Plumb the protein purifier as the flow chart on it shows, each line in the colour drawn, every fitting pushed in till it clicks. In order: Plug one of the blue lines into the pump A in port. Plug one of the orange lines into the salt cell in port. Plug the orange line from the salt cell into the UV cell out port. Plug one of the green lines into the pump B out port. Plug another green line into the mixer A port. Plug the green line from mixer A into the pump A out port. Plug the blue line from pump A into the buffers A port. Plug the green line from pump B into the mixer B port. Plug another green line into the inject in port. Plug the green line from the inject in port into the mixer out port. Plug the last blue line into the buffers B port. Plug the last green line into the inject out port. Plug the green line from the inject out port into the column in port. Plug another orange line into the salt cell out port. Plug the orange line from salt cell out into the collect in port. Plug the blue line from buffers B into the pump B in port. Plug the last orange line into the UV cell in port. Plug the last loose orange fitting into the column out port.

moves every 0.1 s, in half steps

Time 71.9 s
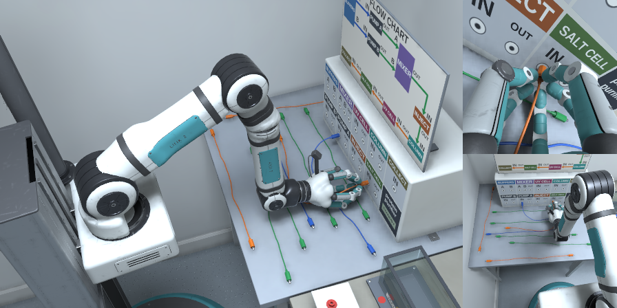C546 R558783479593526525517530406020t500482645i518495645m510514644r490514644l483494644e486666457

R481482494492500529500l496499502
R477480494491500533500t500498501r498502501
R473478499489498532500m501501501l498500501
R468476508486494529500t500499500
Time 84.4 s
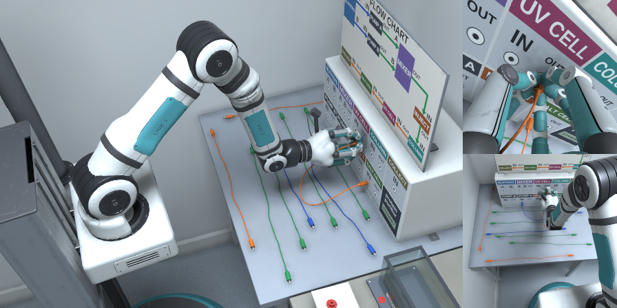C546 R560755494594519528522531407006t500488643i511497644m506509643r494509643l489496643e473648459

R518500502
R520500503
R520502504
R522502505
hold
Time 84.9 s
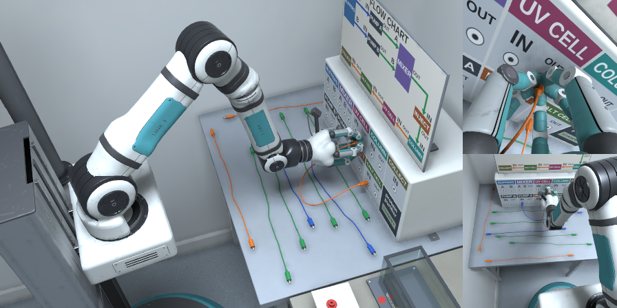C546 R560755494594519528522531407006t500489643i511497643m506509643r494509643l489496643e473648459

hold
R510502501
R503500499t500520486i472509476m483476477r517476477l527509477
R501500498t500507496i489503494m494491494r506491494l511503494
R501500498t500499500i499500500m499500500r500499500l501500500
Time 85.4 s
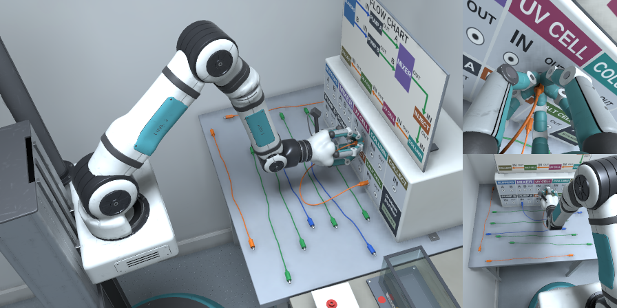C546 R560755494594519528522531407006t500488644i511497644m506509643r494509643l489496643e473647459

Ri500500499m500501500r500501500l500501500
R501498498t500500499i500500499r500500499l500501499
R499498497t500500499i500500499m500500499r500500499l500500499
R497498497t500498499i502500499m501502499r498502499l498500499
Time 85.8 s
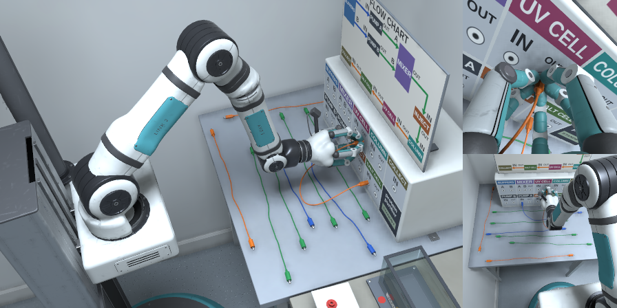C546 R560755494594519528522531407011t500485644i514496644m507510644r493511643l487495644e472647459

R492498497t500498499l497499499
R487498496t500498499i502500499m501503499r498502499
R481496494t500499500i501500500m500501500r499501500l499500500
R480496491t500499501i502499501m502502501r499502501l498500501
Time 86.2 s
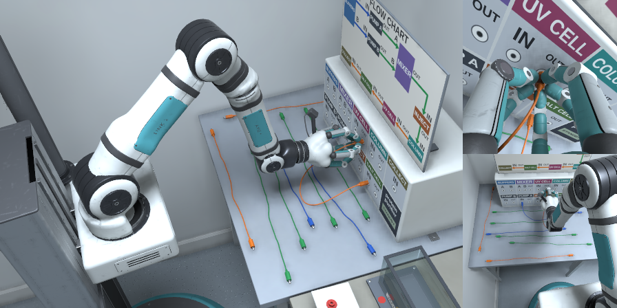C546 R557755493594519528522531407015t500483643i516496643m508513643r491512642l485495643e472646459

R485494493497500503500t500497502i504498502m503503503r497503503l497499502
R489494496495502509500t500496503i504498502m504504503r497504503l496499503
R487488496492504516500t500496502i504498502m503504502r497504502l496498502
R483486494490504524500r498503502l497499502
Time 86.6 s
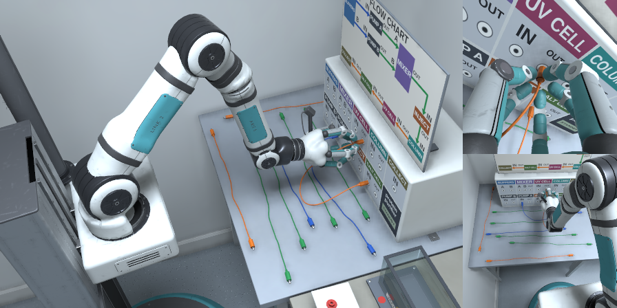C546 R554754492593526526518528406024t500480646i519494645m512516646r489516645l481494646e468642458

R479482493490502530500t500498501m501502501l498499501
R476482496491502535500i501500501m501501501r499501501
R469486504491498535500l499500500
R463492515490490530500
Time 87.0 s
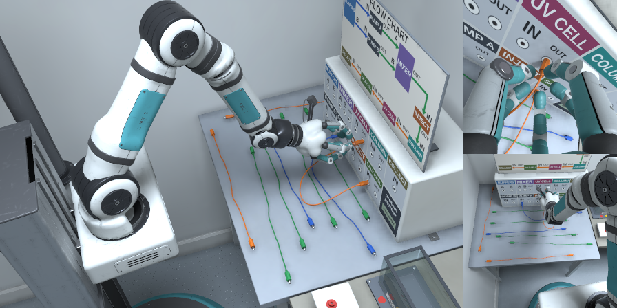C546 R549752493584550523512525404028t500478647i521493647m513518647r487518647l479493646e457630452

R456500530488482523500
R448506542485476520500
R446510547484472518500
R446512549483470513500
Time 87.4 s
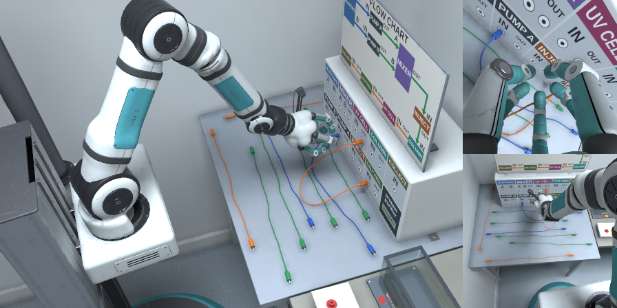C546 R538754501570565529524516404029t500478647i521493647m513518647r487518647l479493646e451626451

R449512553483468513500
R456514557485468514500
R465518560485468512500
R470520566484466509500
